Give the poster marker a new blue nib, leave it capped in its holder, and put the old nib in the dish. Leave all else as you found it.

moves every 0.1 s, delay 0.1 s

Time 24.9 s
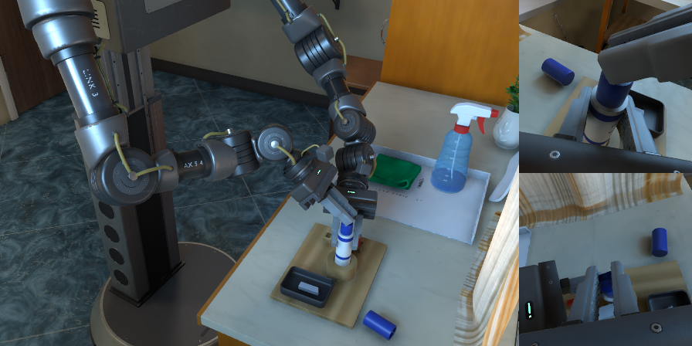C535 R544666447571562467458500409014e438629431 L541682444480536409402500522031e534621557

R500500499500500501500
hold
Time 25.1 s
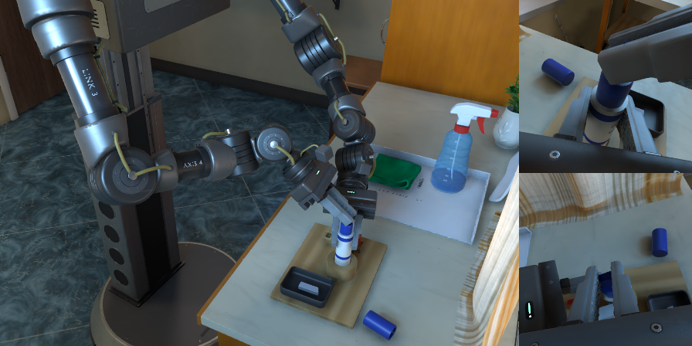C535 R544666447572562467458500409014e438629430 L541682444480536409402501522031e534621557

hold
hold
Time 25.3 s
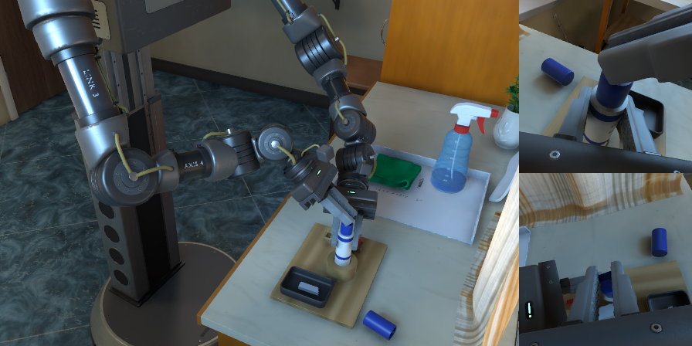C535 R544666447571562468458500409014e438629430 L541682444479536409402500522031e535621557

hold
R500501500500500500521
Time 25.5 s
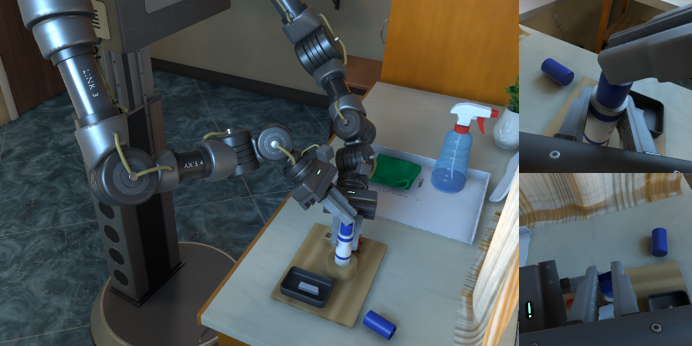C535 R544666447571562468458500409014e438629430 L541682444479536409402500522031e535621557

hold
R500501500500501501500
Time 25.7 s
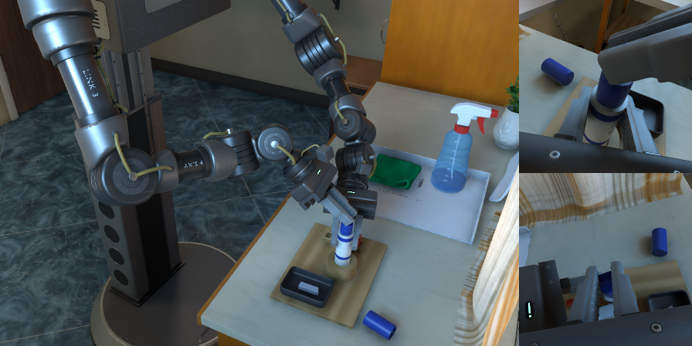C535 R544666447571562468458500409014e438629430 L541682444479536409402500522031e535621557

R500499500
R499499500500500500500
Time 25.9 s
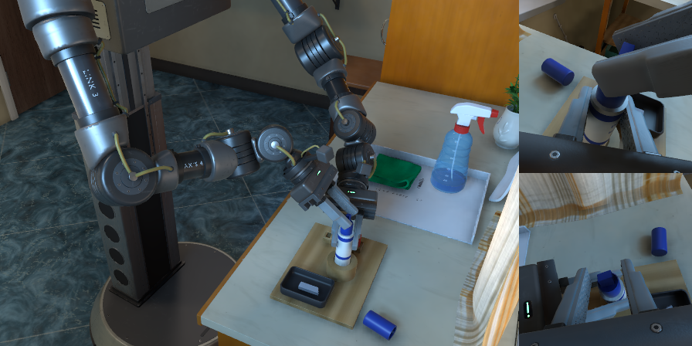C535 R544667447571563467458500409035e438629431 L541682444479536409402500522031e535621557

R492497503
R484494507
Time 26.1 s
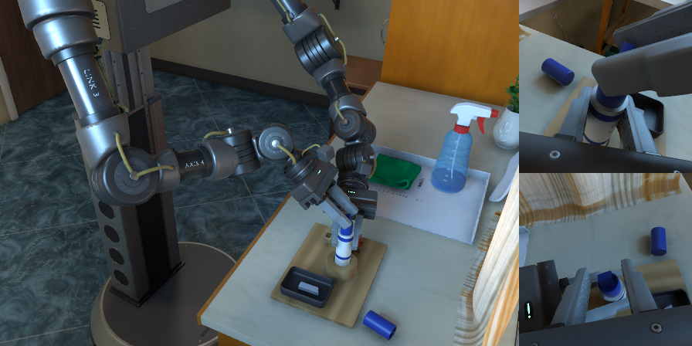C535 R544666447571563467458500409035e438629430 L541682444479536409402500522031e535621557

R476493507
R471495501500501501517
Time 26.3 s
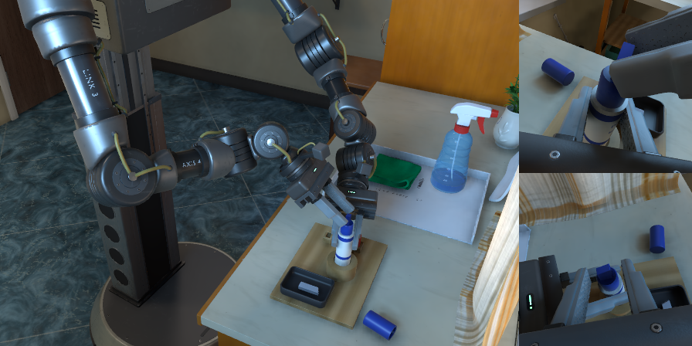C535 R541665448571563467458500409035e437629429 L541682444479536409402500522031e535621557

R476501486501503502500
R485508471502504503500
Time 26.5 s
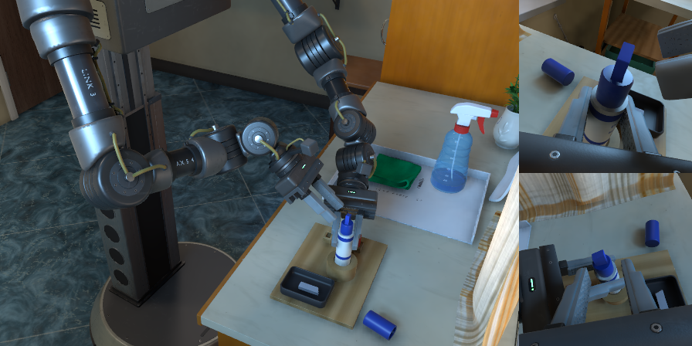C535 R535664449570563467458500409040e436628426 L541682444479536409402500522031e535621557

R494515459502504504500
R498519452502504504500e473506500
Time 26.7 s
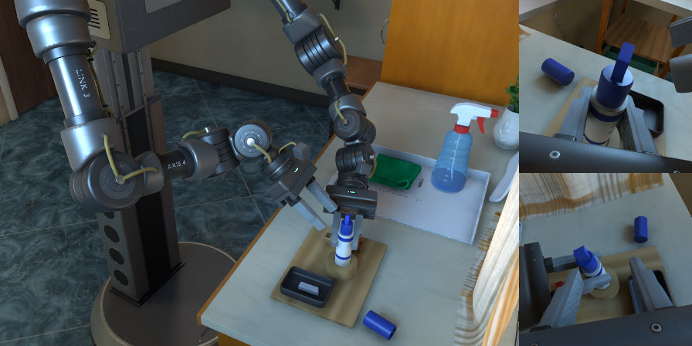C535 R532665444568565466455501411052e431628424 L541682444479536409402500522031e535621557

R504524450502504504500e482507505
R510529454502504504500e496505508
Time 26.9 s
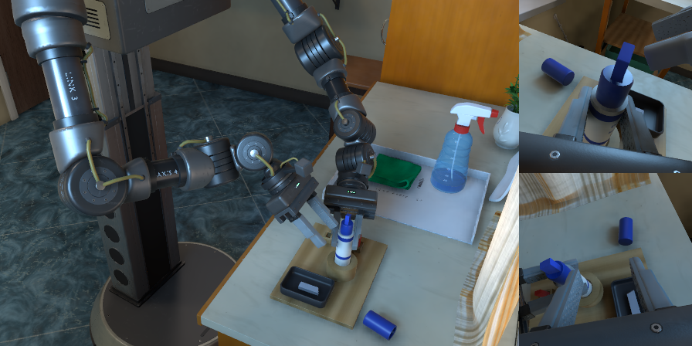C535 R531669434565567465452500412052e426629423 L541682444479536409402500522031e535621557

R519534462502503503500
R527536471501502502500
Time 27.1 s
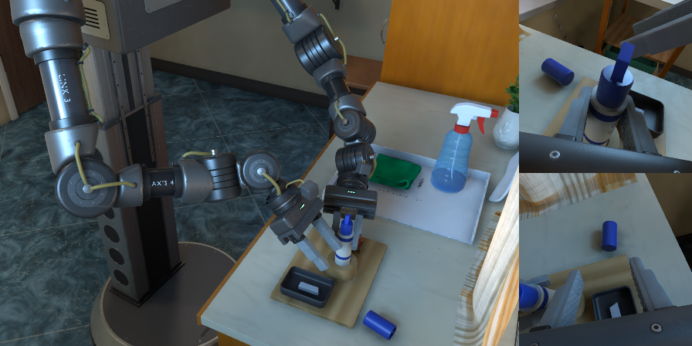C535 R533675424562569464450500413052e424630425 L541682444479536409402500522031e535621557

R534537479
R536536486
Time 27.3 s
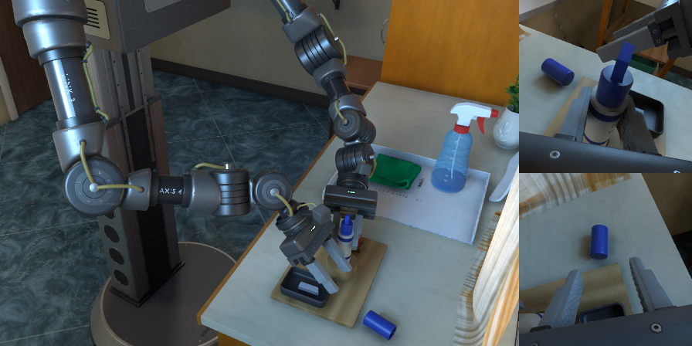C535 R538683418561571464448500414052e429630427 L541682444479536409402500522031e534621557

R531529492
R523521495
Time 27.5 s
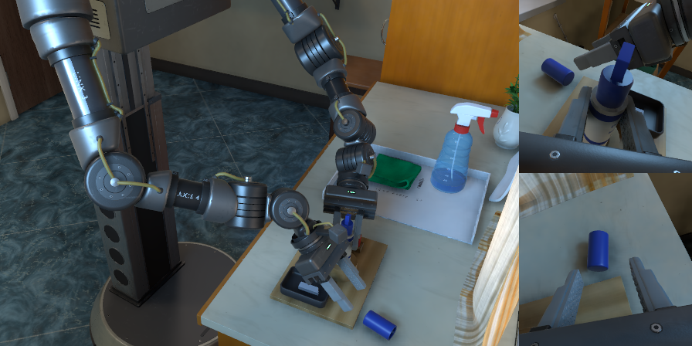C535 R545690415560571464448500414052e438629430 L541682444479536409402500522031e534621557

R513510498
R505503500500500500500
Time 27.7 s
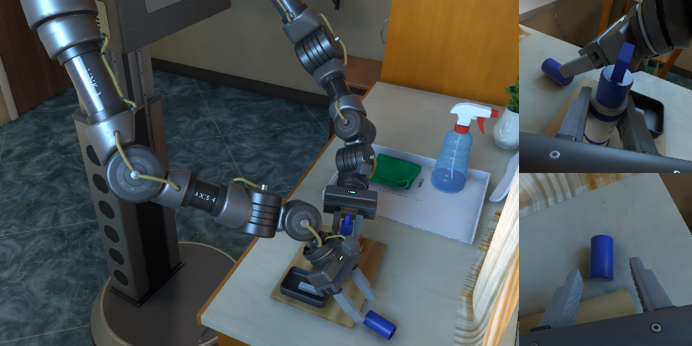C535 R550695413560571464448500414052e445628433 L541682444479536409402500522031e534621557

hold
hold
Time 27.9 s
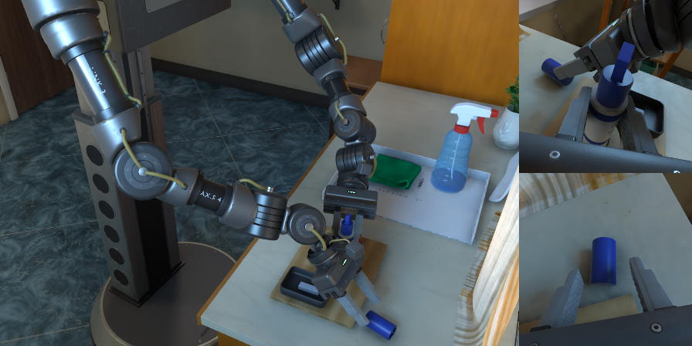C535 R551696413560571464448500414052e446627434 L541682444479536409402500522031e534621557

R505508499
R510516497
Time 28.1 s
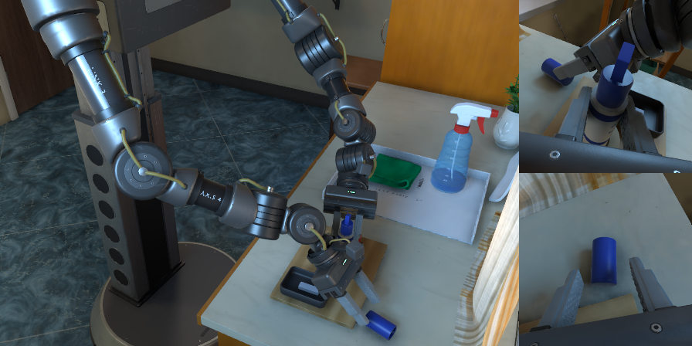C535 R551696413560571464448500414052e446627434 L541682444479536409402500522031e534621557

R512519497
R511517497
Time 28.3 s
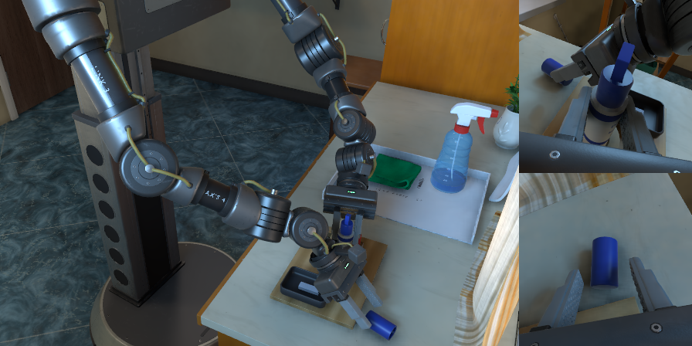C535 R553699413560571464448500414052e450626436 L541682444479536409402500522031e534621557

R506511498
hold
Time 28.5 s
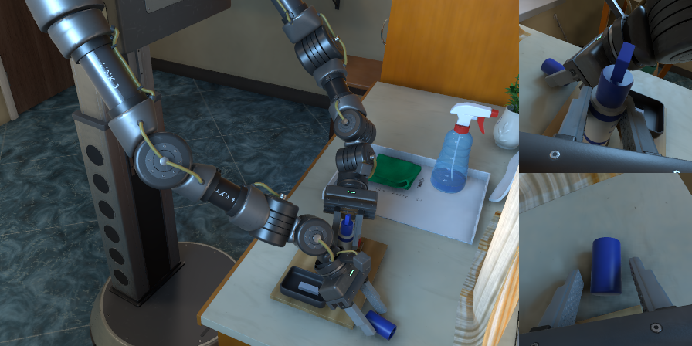C535 R556703412560571464448500414052e456624439 L541682444479536409402500522031e534621557

hold
R500500500500500500460
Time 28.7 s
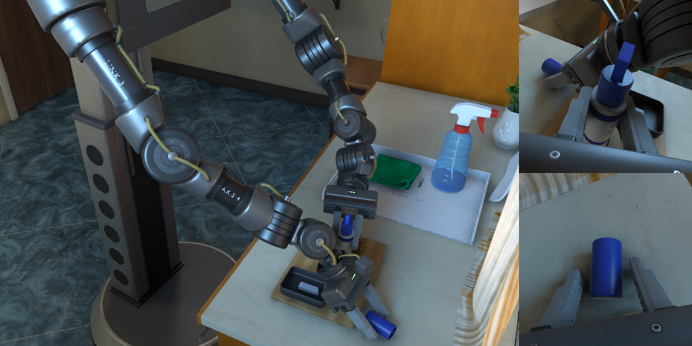C535 R556704412560571464448500414052e458624440 L541682444479536409402500522031e534621557

R500500500500500500460
R501500500500500500460
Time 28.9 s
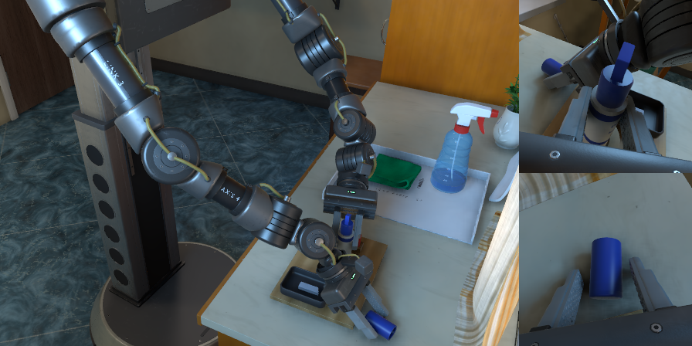C535 R556704412560571464448500414052e458624440 L541682444479536409402500522031e534621557

R500500500500500500460
R500500500500500500468
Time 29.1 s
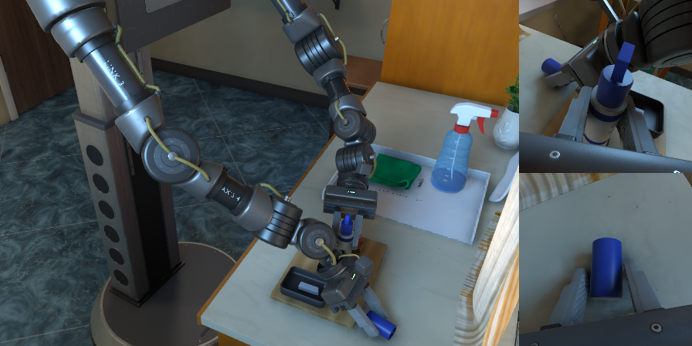C535 R556704412560571464448500414032e458624440 L541682444479536409402500522031e534621557

hold
hold
hold
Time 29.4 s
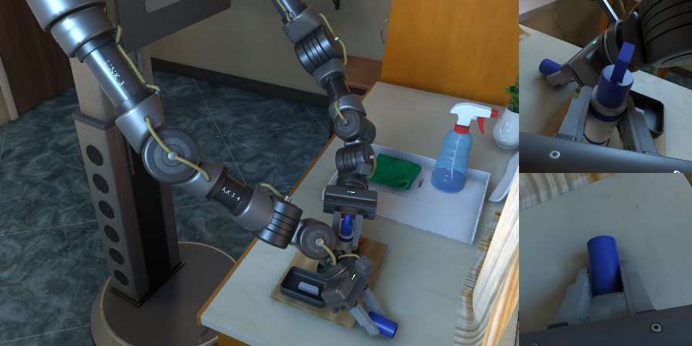C535 R556704412560571464448500414031e458624440 L541682444479536409402500522031e534621557

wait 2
R500492500503504498500
R499482499507508496500
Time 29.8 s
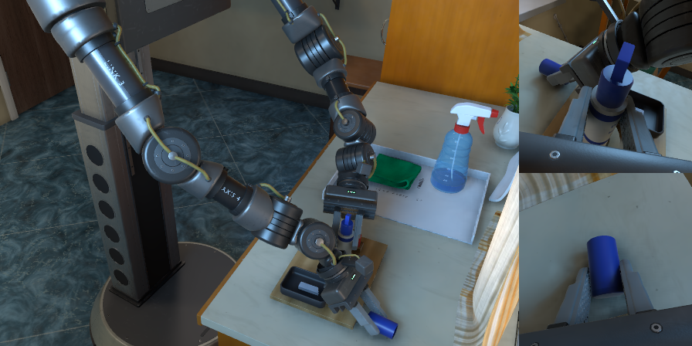C535 R556704412560571464448500415031e458624440 L541682444479536409402500522031e534621557

R498467499510512494500e475511490
R497456500512514492500
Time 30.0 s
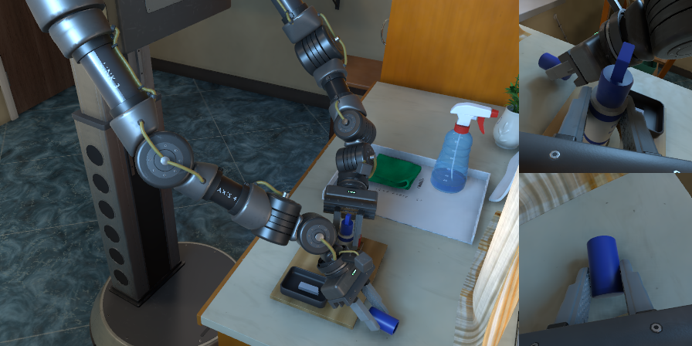C535 R556699412560571464442507419031e455625439 L541682444479536409402500522031e534621557

R496450504513515492500
R494451509512515492500
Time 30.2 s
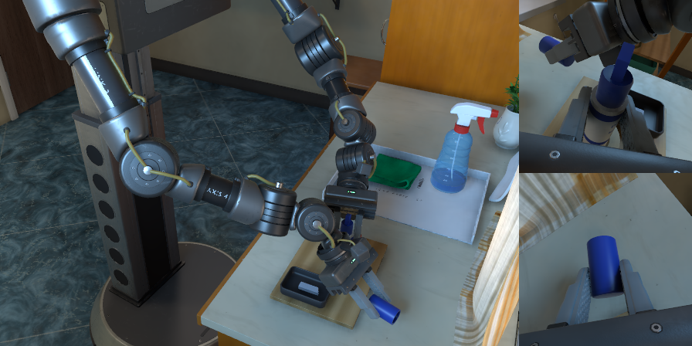C535 R555690412560571464435518426031e449627437 L541682444479536409402500522031e535621557

R493452514512515492500
R491454518512515492500
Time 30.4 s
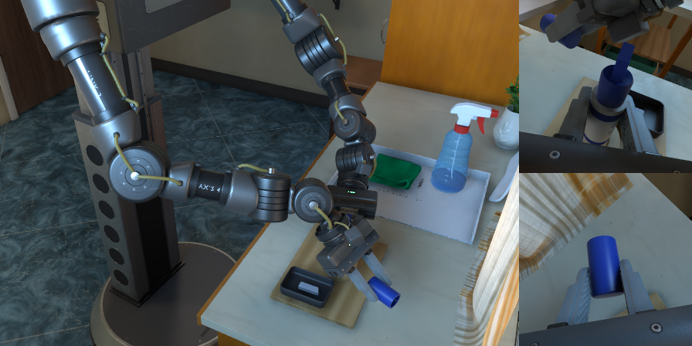C535 R554680414560571464429527435031e445629436 L541682444479536409402500522031e535621557

R491455520513515492500e491508513
R491456520513515492500e495507513
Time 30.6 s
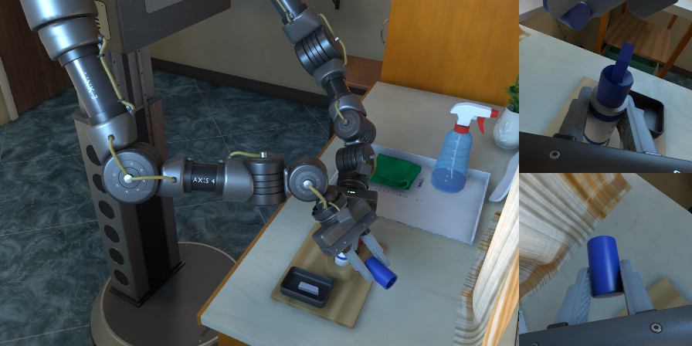C535 R552670418561571463425537445031e442631437 L541682444479536409402500522031e535621557

R493465517513515493500
R496476512514517492500
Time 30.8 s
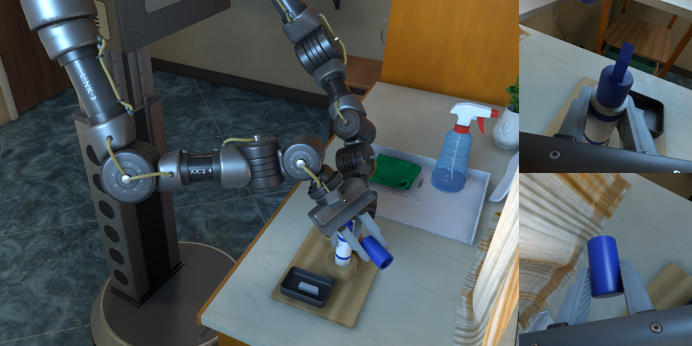C535 R550661421561571464422546457031e440633440 L541682444479536409402500522031e534621557

R499488507521525487500
R500496503529534482500
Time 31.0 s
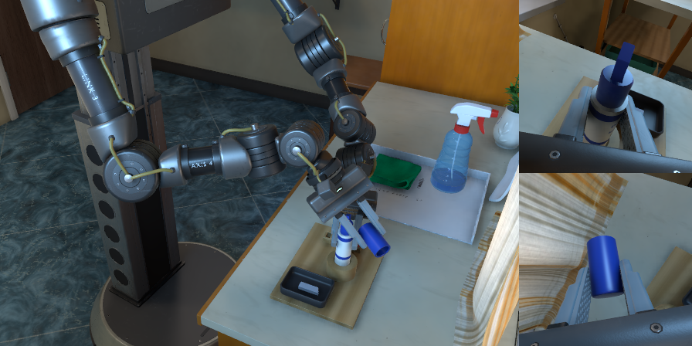C535 R550657423561571464420554473031e441633442 L541682444479536409402500522031e535621557

R500500501534540479500e510507545
R500500500534541479500
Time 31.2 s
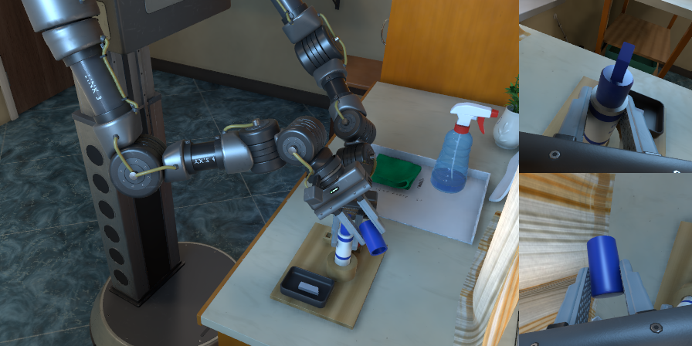C535 R549657424561571464426567507031e442635448 L541682444479536409402500522031e535621557

R500500500534541479500
R500501500534541480500e510499529
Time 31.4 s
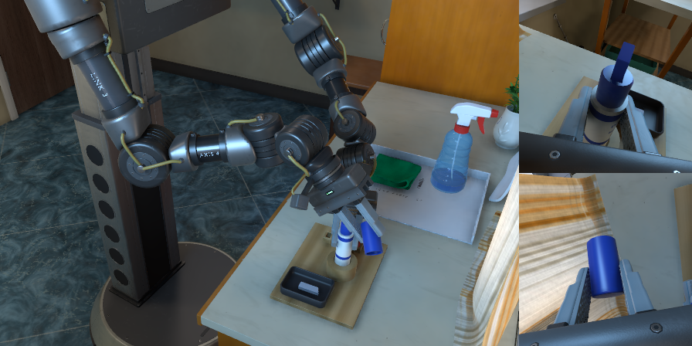C535 R550657424561570464444571543031e444636458 L541682444479536409402500522031e535621557

R499501500534541479500e505499512
R500500499534541479500e501499501
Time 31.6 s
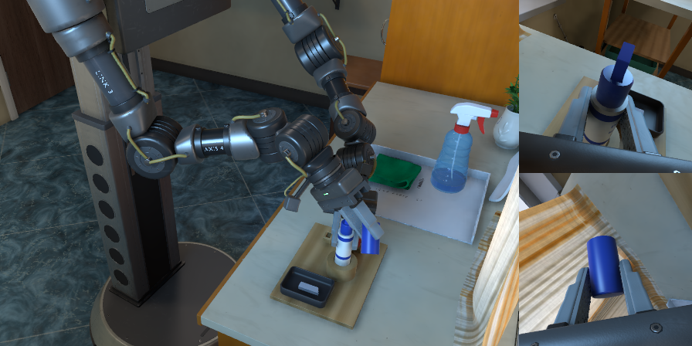C535 R549657424560571463471563572031e446636466 L541682444479536409402500522031e534621557

R500500499535541479500e501500500
R500498501533539480500e501500499
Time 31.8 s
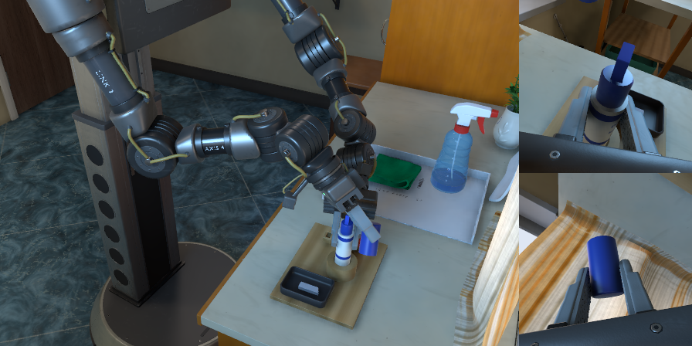C535 R549657424560570463503545589031e446636466 L541682444479536409402500522031e535621557

R498494511526530484500e499501500
R495489521518521489500e497501498
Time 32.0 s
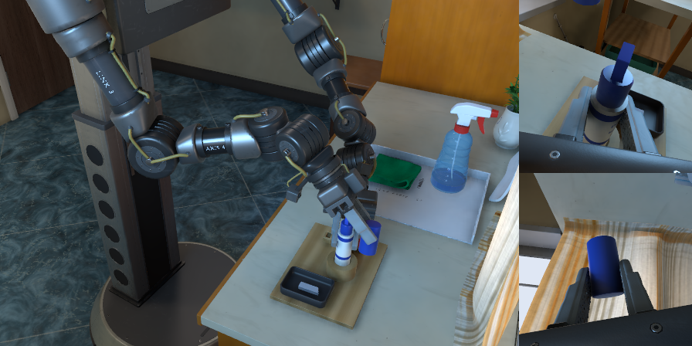C535 R549657424560571463532522592031e447635466 L541682444479536409402500522031e535621557

R491485534513515492500e499500497
R489483542510512494500
